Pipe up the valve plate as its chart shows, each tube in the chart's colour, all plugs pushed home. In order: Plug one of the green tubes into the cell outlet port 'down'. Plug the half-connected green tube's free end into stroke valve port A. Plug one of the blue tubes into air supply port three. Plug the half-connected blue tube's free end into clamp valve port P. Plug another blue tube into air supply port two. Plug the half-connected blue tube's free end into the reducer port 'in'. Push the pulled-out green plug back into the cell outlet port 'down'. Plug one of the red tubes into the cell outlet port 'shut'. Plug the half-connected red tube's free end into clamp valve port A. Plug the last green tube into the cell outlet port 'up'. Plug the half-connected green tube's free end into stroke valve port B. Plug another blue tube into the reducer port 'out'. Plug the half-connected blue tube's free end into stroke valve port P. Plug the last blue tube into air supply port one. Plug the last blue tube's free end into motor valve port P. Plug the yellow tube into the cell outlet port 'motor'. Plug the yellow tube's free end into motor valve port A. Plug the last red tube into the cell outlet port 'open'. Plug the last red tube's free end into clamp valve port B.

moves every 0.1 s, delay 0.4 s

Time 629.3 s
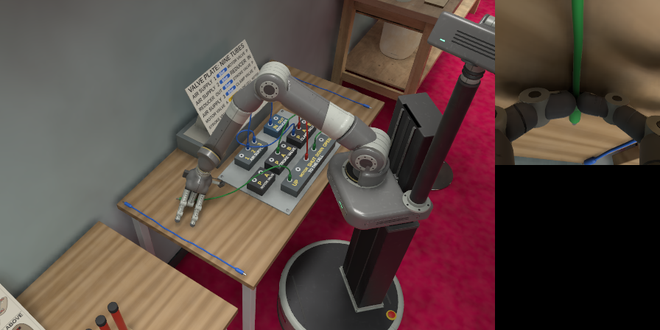C547 R441871545462592496494493400000t500486658i530625657m500509662r470624658e519723545

Ri500492506
Ri500492506r500492506
Ri500492506r500492505
Ri500492506m500471478r500492505
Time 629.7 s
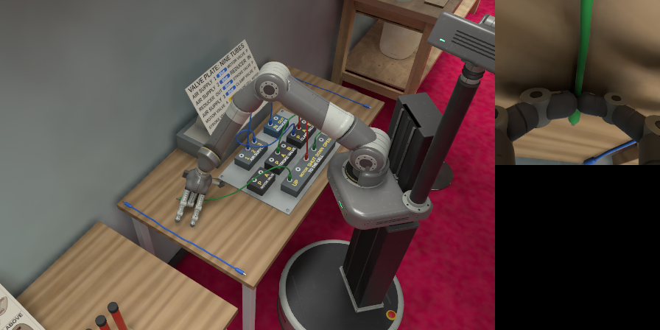C547 R441871545462593495494493400000t500488658i530621660m500508661r470620661e519723545

Rr500493505
Ri500492506r500492505
Rr500494503
Rr500500499
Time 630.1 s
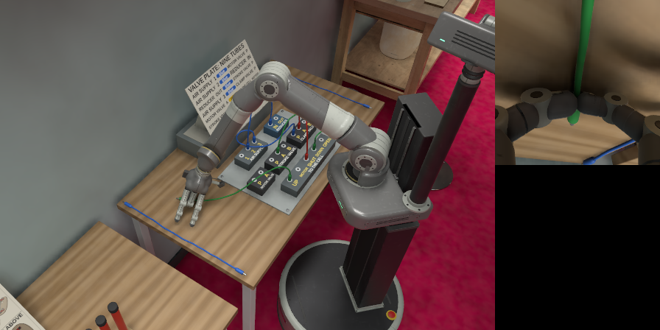C547 R441871544462592495494492401000t500488658i530618663m500508661r470610669e520723546

Rr500499500
R500500501i500492506r500496502
R500487501r500494503
R501471501i500492506
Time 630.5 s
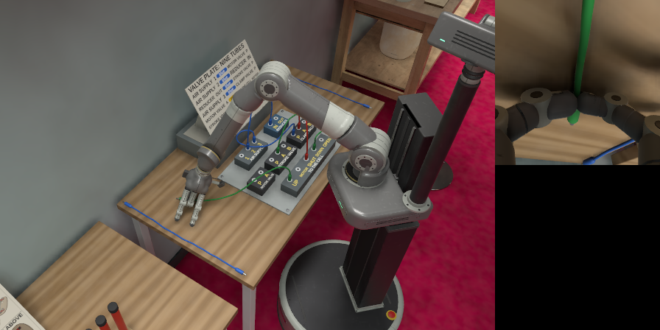C547 R441871544462592494494491401000t500488658i530617664m500508661r470601674e520723547

R503454501501500499500t500517489i500495503m500472480r500497501
R505443502501501496500t500514491i500497502m500476484r500496501
R505439503500503494500t500515489m500474481e523462471
R506438504500504492500t500517488i500497501m500471478
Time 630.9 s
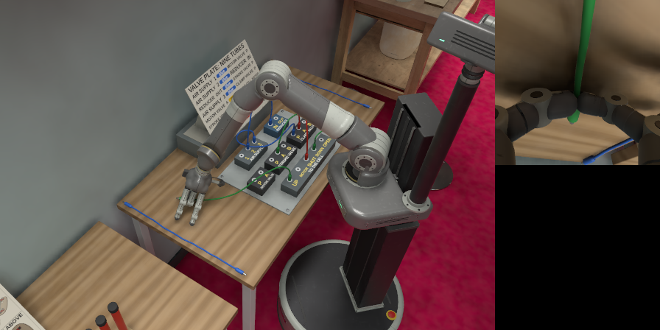C547 R441867545462592495494492401000t500488658i530611668m500508661r470598675e522719545

R506438504500504491500t500518487i500499501m500470477
R507438505500504490500i500499500r500501500
R507438505499504489500i500497501
R508438506499505489500i500500499
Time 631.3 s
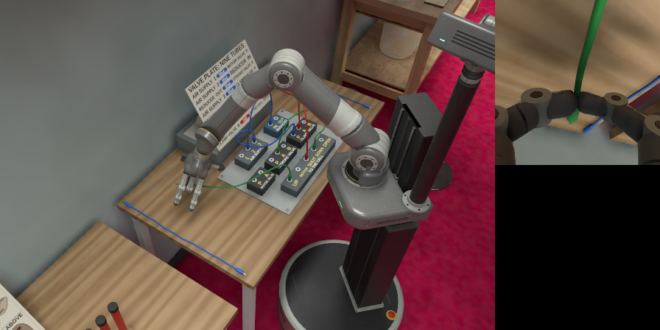C547 R443842546467594496491493401000t500487658i530607671m500508661r470594676e533702535

R512440509499505488500
R518443511499505488500t500519487
R527450517499505488500
R536458523498505488500
